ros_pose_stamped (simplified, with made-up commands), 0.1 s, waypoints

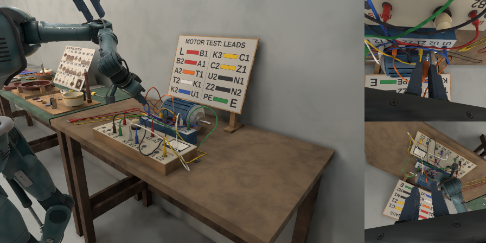R 426 -195 468, 35 34 -87, -93 19 -31, 20. L 510 91 168, 42 53 -74, -61 76 20, 11. Base. Camera 556 -858 456, 11 92 -37, 99 -11 0
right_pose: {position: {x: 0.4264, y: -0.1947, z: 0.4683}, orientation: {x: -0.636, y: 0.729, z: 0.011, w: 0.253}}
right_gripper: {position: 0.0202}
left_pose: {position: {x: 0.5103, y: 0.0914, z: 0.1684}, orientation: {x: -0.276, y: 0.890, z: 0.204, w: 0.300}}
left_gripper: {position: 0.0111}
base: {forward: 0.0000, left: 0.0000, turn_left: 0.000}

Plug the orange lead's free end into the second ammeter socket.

right_pose: {position: {x: 0.4265, y: -0.1943, z: 0.4681}, orientation: {x: -0.636, y: 0.728, z: 0.011, w: 0.253}}
right_gripper: {position: 0.0212}
left_pose: {position: {x: 0.5335, y: 0.0316, z: 0.1518}, orientation: {x: -0.306, y: 0.846, z: 0.181, w: 0.398}}
left_gripper: {position: 0.0000}
base: {forward: 0.0000, left: 0.0002, turn_left: -0.001}
